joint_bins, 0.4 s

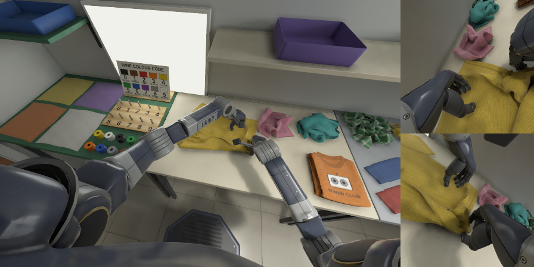R joints 58 25 -86 100 -1 -73 45, 488 -165 773, 1 0 -100, 98 -18 1, 4, tips 16 33 122, 16 62 123, 6 43 70, -10 40 63, -21 39 57. L joints -5 55 -53 42 47 -48 -10, 620 -80 776, 0 0 -100, -70 71 0, 32, tips 15 -24 125, 21 -70 126, 4 -70 125, -12 -71 121, -28 -73 110. Torso joints 560. Base. Head 11 55. Camera 104 13 1411, 56 11 -82, 20 -98 0

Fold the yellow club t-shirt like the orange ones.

128 128 128 128 128 128 128 23 127 124 129 127 132 129 128 128 129 128 128 129 128 128 128 128 128 128 128 128 128 128 87 128 128 128 129 128 128 128 128 128 128 128 128 128 128 128 128 128 128 128 128 128
